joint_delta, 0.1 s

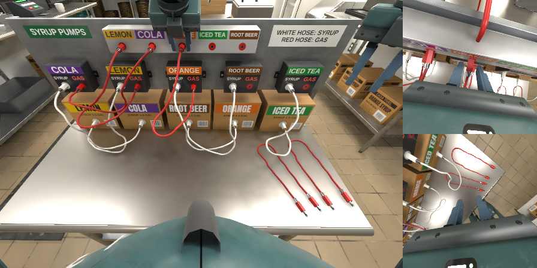R joints 136 59 -114 97 -66 104 -99, 421 -333 354, 0 -1 -100, -70 -71 1, 30. L joints 120 15 -105 73 -88 74 -123, 618 57 361, 54 0 -84, -1 -100 0, 30. Torso joints 351. Base. Head 0 46. Camera 110 0 520, 70 0 -72, 0 -100 0

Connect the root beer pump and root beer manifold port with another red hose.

R500500500501500500500500 L519506510513510519504500 B500500500 E500500
